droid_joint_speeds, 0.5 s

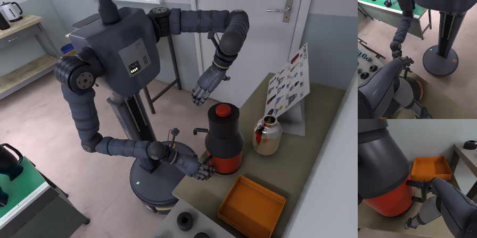R joints -11 15 -20 110 18 -41 46, 445 -64 68, 14 65 -74, 98 -20 0, 93, tips 15 -7 124, 21 101 125, 4 101 125, -12 102 122, -28 101 104. L joints 82 33 -76 104 110 -97 -41, 400 101 336, -8 37 -93, 50 82 28, 96, tips 15 30 113, 21 -123 113, 4 -123 114, -12 -124 110, -29 -118 91. Torso joints 739. Camera 785 -454 860, -53 48 -70, 77 61 -17

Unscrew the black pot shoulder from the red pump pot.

[0.00, -0.01, 0.00, 0.00, 0.00, -0.01, -0.01, 0.02, 0.000, 0.000, 0.000, 0.000, 0.000, 0.000, 0.000, 0.000, 0.000, 0.000, 0.000, 0.000, 0.000, 0.000, 0.000, 0.28, -0.52, -0.33, -0.90, 0.39, -0.34, -1.78, 0.00, 0.000, 0.000, 0.000, 0.000, 0.000, 0.000, 0.000, 0.000, 0.000, 0.000, 0.000, 0.000, 0.000, 0.000, 0.000, -0.001]
